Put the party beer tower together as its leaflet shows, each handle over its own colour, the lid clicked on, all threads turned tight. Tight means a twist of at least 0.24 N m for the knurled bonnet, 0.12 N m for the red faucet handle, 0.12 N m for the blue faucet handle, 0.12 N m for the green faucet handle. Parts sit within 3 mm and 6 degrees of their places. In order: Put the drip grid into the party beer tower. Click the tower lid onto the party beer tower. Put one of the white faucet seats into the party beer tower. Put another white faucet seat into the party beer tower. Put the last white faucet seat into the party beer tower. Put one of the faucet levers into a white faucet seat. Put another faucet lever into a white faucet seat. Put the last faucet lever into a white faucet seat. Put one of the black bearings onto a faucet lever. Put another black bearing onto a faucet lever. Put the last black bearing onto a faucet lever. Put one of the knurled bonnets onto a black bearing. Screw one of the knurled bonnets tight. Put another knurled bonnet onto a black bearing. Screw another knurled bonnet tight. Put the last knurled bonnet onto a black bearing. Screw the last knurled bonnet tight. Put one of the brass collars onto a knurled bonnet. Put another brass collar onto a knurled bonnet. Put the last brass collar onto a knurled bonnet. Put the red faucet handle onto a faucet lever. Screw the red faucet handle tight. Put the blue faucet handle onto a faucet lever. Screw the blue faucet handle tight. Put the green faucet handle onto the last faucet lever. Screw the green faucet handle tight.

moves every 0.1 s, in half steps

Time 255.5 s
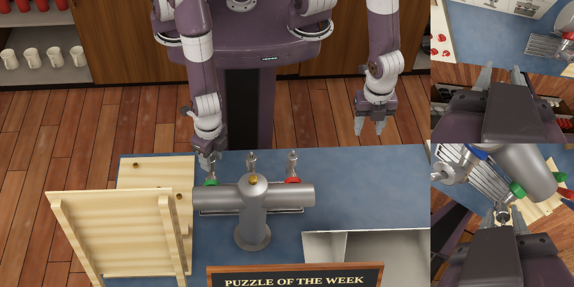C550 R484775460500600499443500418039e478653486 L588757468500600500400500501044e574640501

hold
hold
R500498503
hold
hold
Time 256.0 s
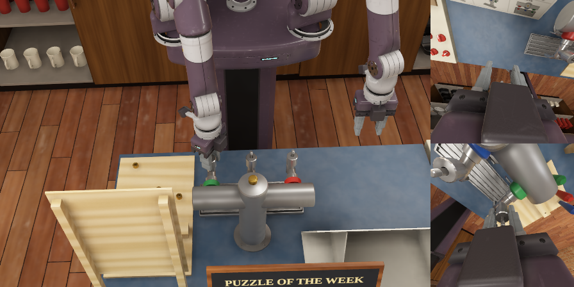C550 R484775460500600499444500417028e477653486 L588757468500600500400500501044e574640501

R500498503500550500500
R500498503500600500500
R500498503500616500500
R500498503500618500500
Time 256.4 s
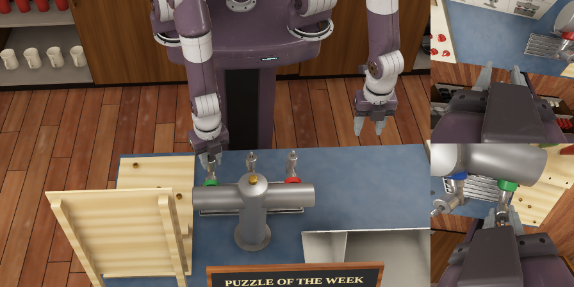C550 R484775460500600499404500472028e477653486 L588757468500600500400500501044e574640501

R501498504501620502500
R501498504501618502500
R501498504500618500500
R501498504500620500500
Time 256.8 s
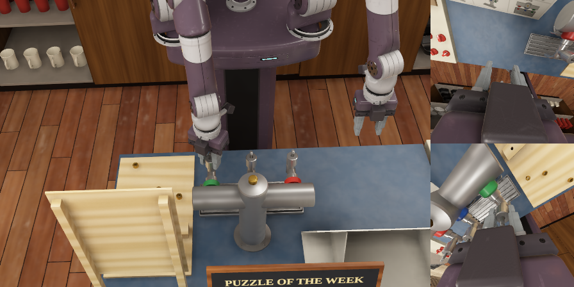C550 R484775460501600500418501557028e477653486 L588757468500600500400500501044e574640501

R502498503501620502500
R502498503501616502500
R502498503500596500500
R502498503500574500500
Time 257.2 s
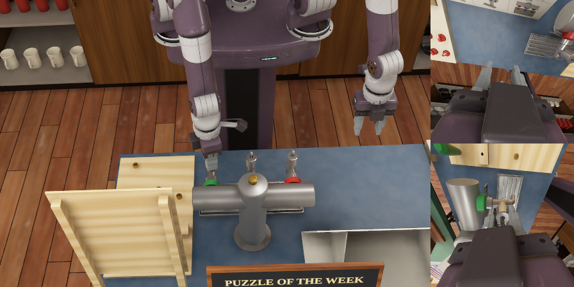C550 R484775460501600500480500598028e477653486 L588757468500600500400500501044e574640501

R502498503501554502500
R502498503501536502500
R501498502500520500500
hold
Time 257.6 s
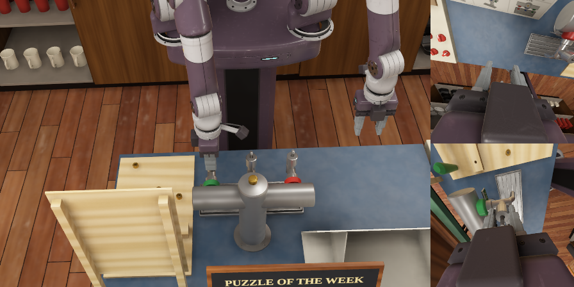C550 R484775460500600500502500600029e478653486 L588757468500600500400500501044e574640501

hold
R500498503500502500514
hold
hold
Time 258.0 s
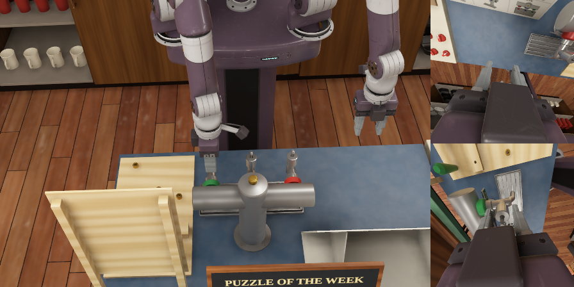C550 R484775460500600500503500600043e478653486 L588757468500600500400500501044e574640501

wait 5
R497498502
hold
hold
hold
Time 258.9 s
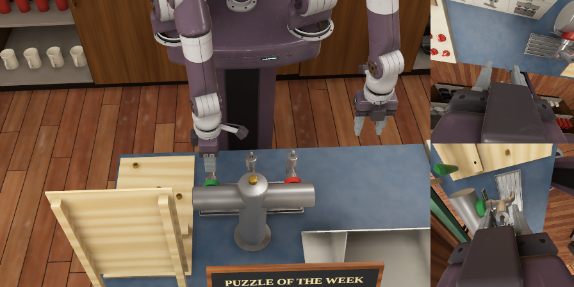C550 R484775460500600500503500600043e477653486 L588757468500600500400500501044e574640501

R498476501
R496454501500498500490
R479448496500486500500
R461456492500472500500
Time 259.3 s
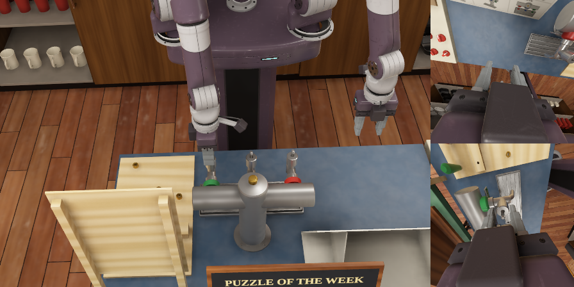C550 R482767460500600500498500600033e475648490 L588757468500600500400500501044e574640501

R446492489500454500500
R437532491500438500500
R440562501500432500500
R447580513500434500500
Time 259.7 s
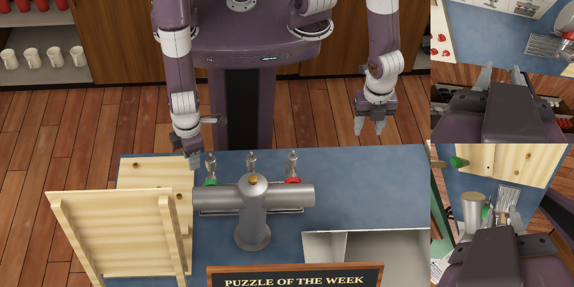C550 R470772458501600500458500591033e467651486 L588757468500600500400500501044e574640501

R456590524500438500500
R462594532500444500500e474574454 Le498500501
R468598537498446501500
R473598536497444500500e477586457 Le498502501
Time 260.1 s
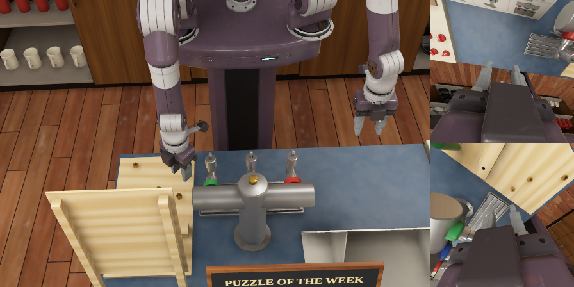C550 R461793464500600501423500564033e462667476 L588757468500600500400500501044e574640501

R474598535499444498500e475592461
R476598534499446498500e474596477 Le500500497
R478596530497446500500e478596484 Le502498496
R484588525497444500500
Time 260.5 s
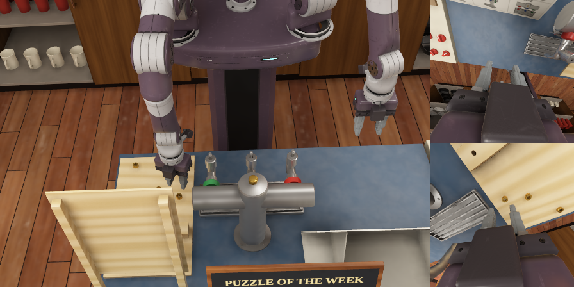C550 R456815470501600500404501527033e456688470 L588757468500600500400500501044e574640501

R491568517498454501500
R496542508498466501500
R500520503498482501500
hold
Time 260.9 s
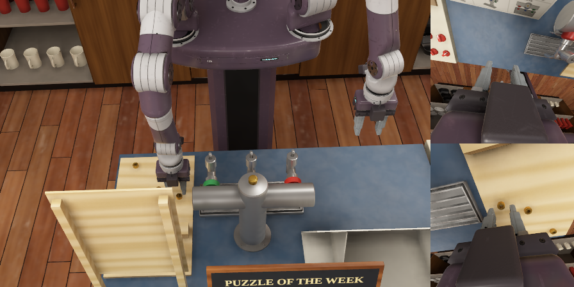C550 R455825472500600500400500501033e455698469 L588757468500600500400500501044e574640501

hold
R500498503
hold
hold
R501516502
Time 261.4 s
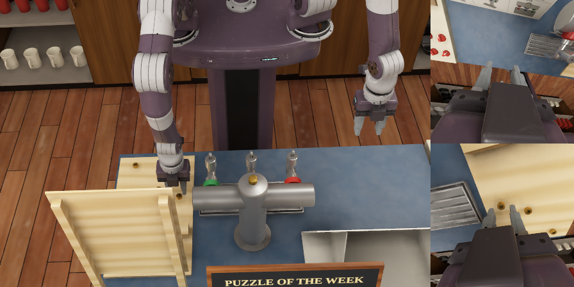C550 R455825472500600500400500501033e455698469 L588757468500600500400500501044e574640501

R503530500
R503532500
R501526502
R500516503
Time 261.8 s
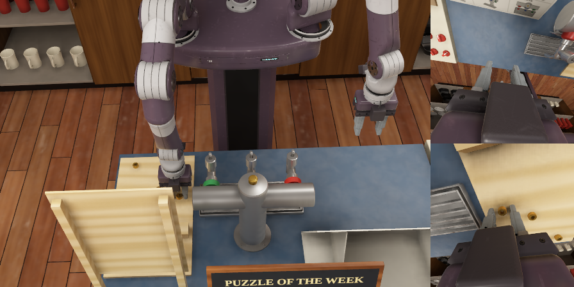C550 R455832472500600500400500501033e455705469 L588757468500600500400500501044e574640501

hold
hold
hold
R501498502500500500467
hold
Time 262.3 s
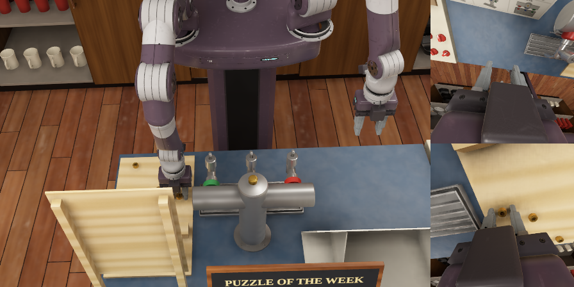C550 R455833472500600500400500501028e455706469 L588757468500600500400500501044e574640501

hold
hold
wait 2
R498476501
R498450501
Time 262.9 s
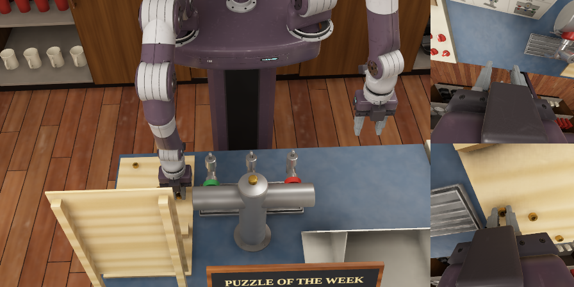C550 R455831472500600500400500501018e455704469 L588757468500600500400500501044e574640501

R501424502
R503406500
R506396501
R510394500
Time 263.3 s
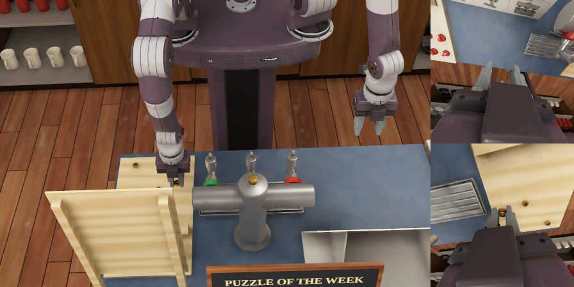C550 R456812472500600499400500501018e456685471 L588757468500600500400500501044e574640501

R514394499
R519394498
R526396498
R536400497
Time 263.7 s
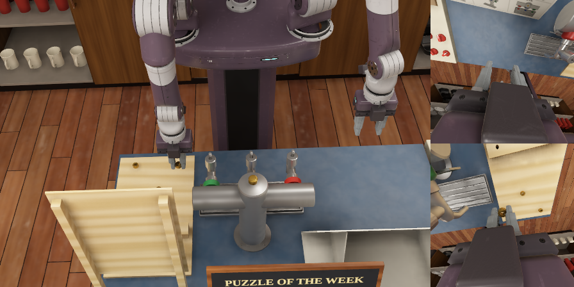C550 R460789471500600499400500501018e461662479 L588757468500600500400500501044e574640501

R546406494e539418556
R557410491
R568416490
R577426491
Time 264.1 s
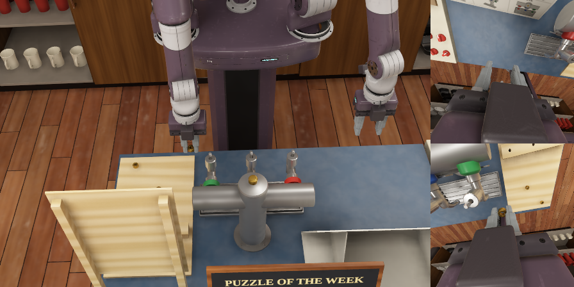C550 R473769470500600499400500501018e470646491 L588757468500600500400500501044e574640501

R584438488
R593450486
R600464485
R605474485
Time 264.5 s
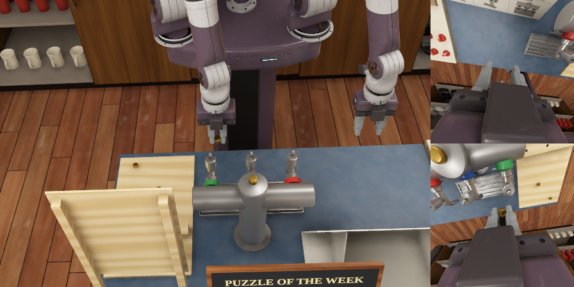C550 R493758467499600500400499501018e480640498 L588757468500600500400500501044e574640501

R606486486
R607494485499498498500
R607498485
R606498486
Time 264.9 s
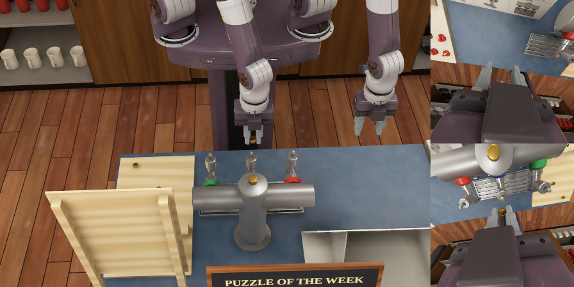C550 R516757463499600500400499500018e493644498 L588757468500600500400500501044e574640501

R603500486
R594502488
R574502491
R549502495
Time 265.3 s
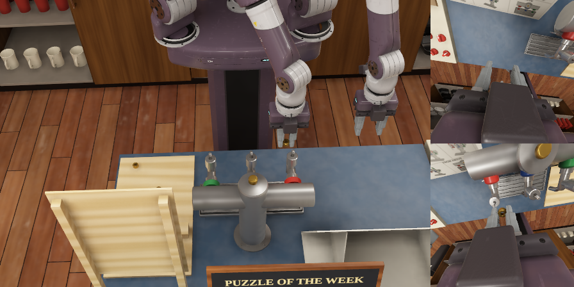C550 R536757460500600500400500500018e503651497 L588757468500600500400500501044e574640501

R524502499
R508500501
hold
hold
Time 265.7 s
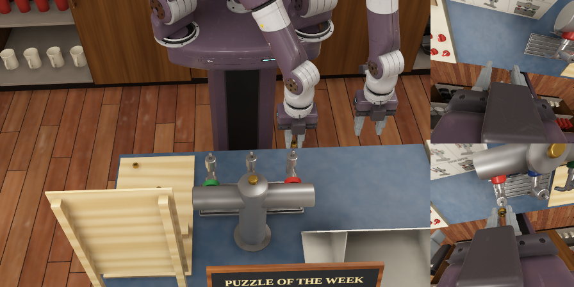C550 R539758460500600500400500500018e505652497 L588757468500600500400500501044e574640502

hold
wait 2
R497500502
R497504502
R498508504
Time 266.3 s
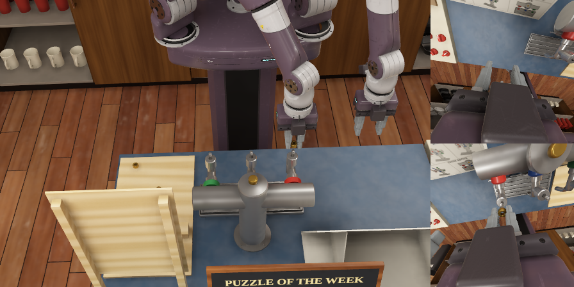C550 R539758460500600500400500500018e505653497 L588757468500600500400500501044e574640501

R500510503
R498510501
R497510502
R497510502
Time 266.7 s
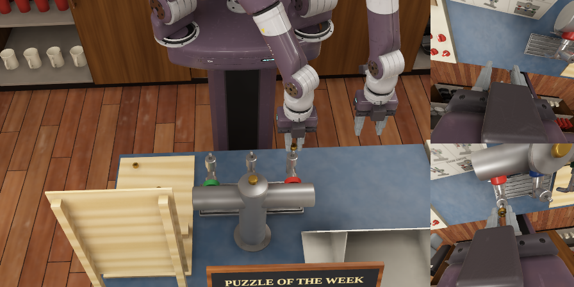C550 R539761460500600500400500500018e506654496 L588757468500600500400500501044e574640501

R497510502
R498508501
R500508503
R500510503
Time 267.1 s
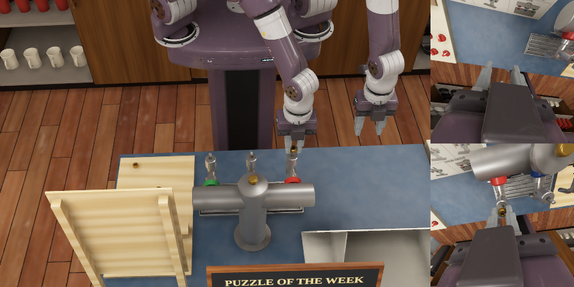C550 R539763460500600500400500500018e506656496 L588757468500600500400500501044e574640501

R497510502
R497508502
R498508501
R498510501
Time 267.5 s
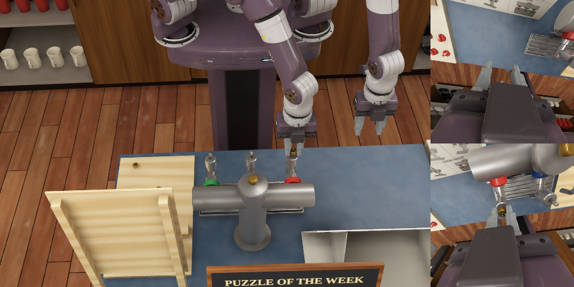C550 R539766460500600500400500500018e507657495 L588757468500600500400500501044e574640501

R498510501
R498508501
R497508502
R497510502
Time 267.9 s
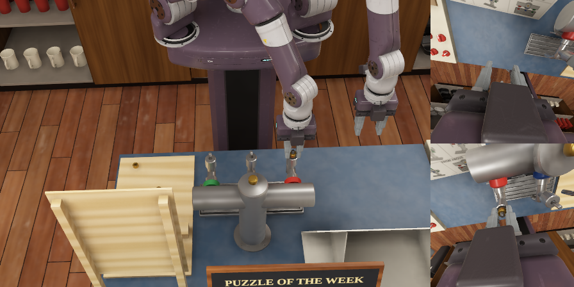C550 R539768460500600500400500500018e508659494 L588757468500600500400500501044e574640501

R498510504
R500506503
R498498501
hold
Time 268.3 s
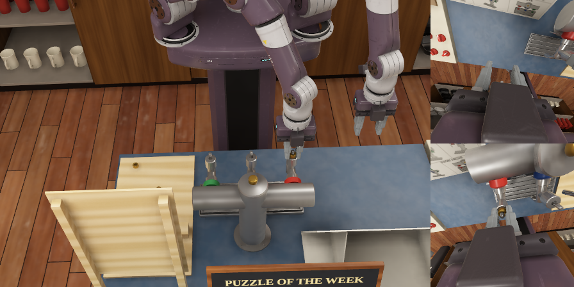C550 R539769460500600500400500500018e508660494 L588757468500600500400500501044e574640501

hold
hold
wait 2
R498498504500500500515
hold
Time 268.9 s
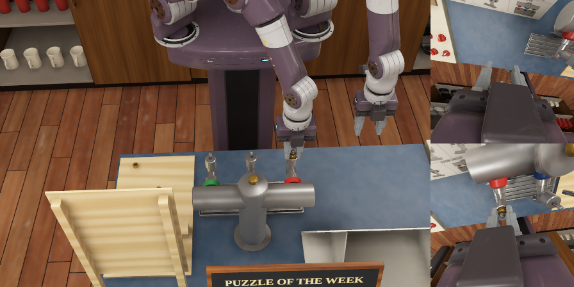C550 R539769460500600500400500500032e508660494 L588757468500600500400500501044e574640501

hold
hold
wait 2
R497476502
R491452502
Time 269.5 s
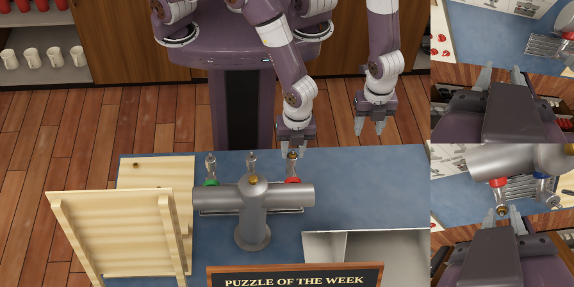C550 R539767460500600500400500500033e507658495 L588757468500600500400500501044e574640501

R463446508
R429452517
R405470521
R392490524
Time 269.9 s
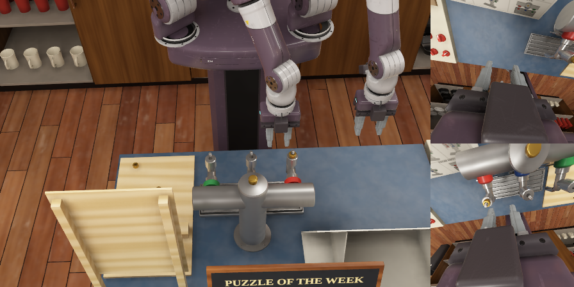C550 R526758462501600499400501500033e498647498 L588757468500600500400500501044e574640501

R389498523
R389502523
R390508525
R391516526
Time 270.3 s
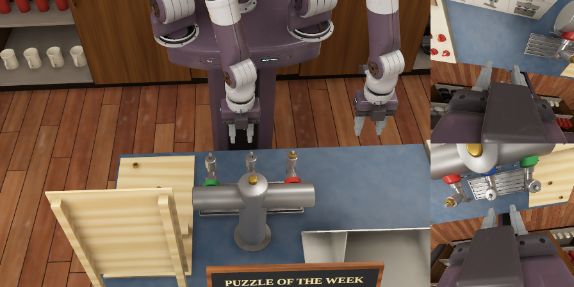C550 R503759467501600499400501500033e485642499 L588757468500600500400500501044e574640501

R394528524
R398540521501500502500
R405552521
R410562522
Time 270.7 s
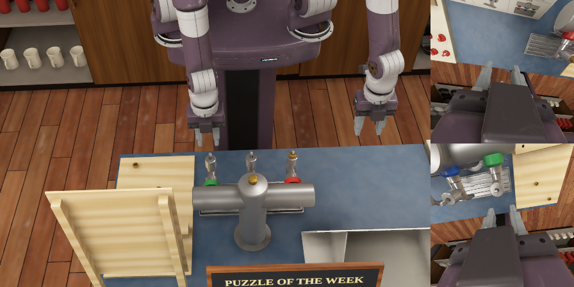C550 R481767471501600500400501500033e475644494 L588757468500600500400500501044e574640501

R418572518
R425580518
R429584517e447574435 Le498500501
R434584516e439580441
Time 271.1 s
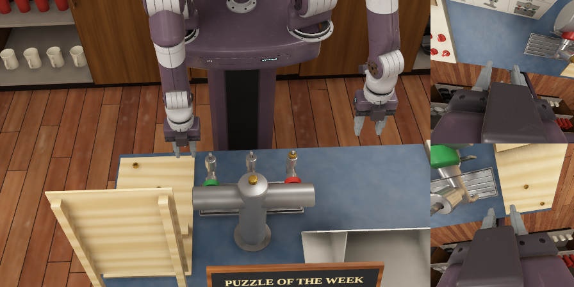C550 R464785475500600501400500500033e464658481 L588757468500600500400500501044e574640502

R434584513499500498500e436584456
R434588516
R435588515
R438588515
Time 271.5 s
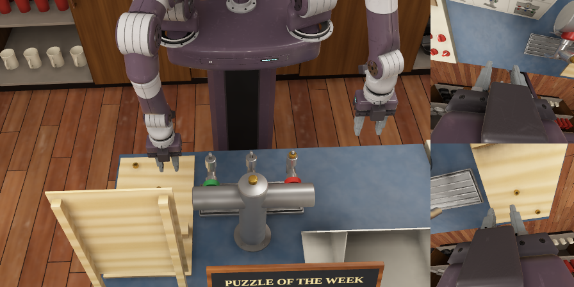C550 R449804477501600501400501500033e448677474 L588757468500600500400500501044e573640502

R444590513
R455588510
R471572508
R486550505
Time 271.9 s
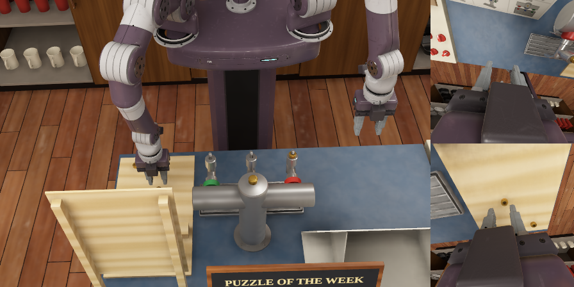C550 R439822479501600501400501500033e437695473 L588757468500600500400500501044e573640502

R495526504
hold
hold
hold
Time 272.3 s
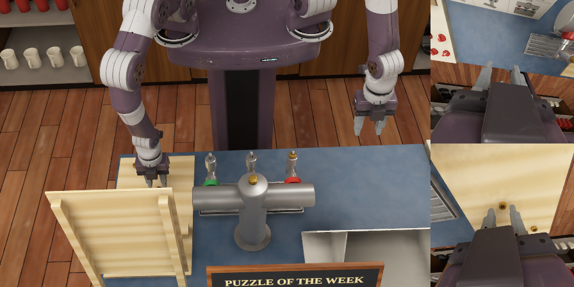C550 R439825479500600500400500500033e437699474 L588757468500600500400500501044e573641502

hold
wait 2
R502498499
hold
hold
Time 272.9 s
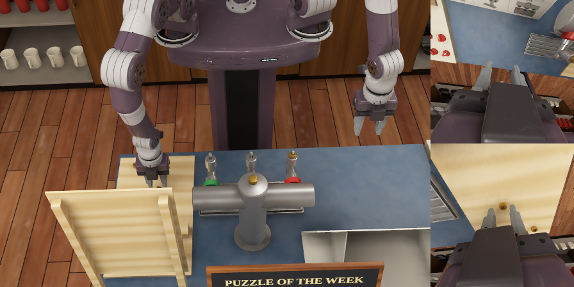C550 R439825479500600500400500500033e437699473 L588757468500600500400500501044e573641502

hold
R498516501
R500530500
R500532500
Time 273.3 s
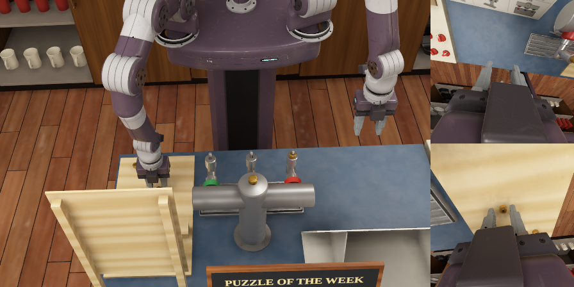C550 R439830479500600500400500500033e437702473 L588757468500600500400500501044e573641502

R498526501
R500516503
hold
hold
hold
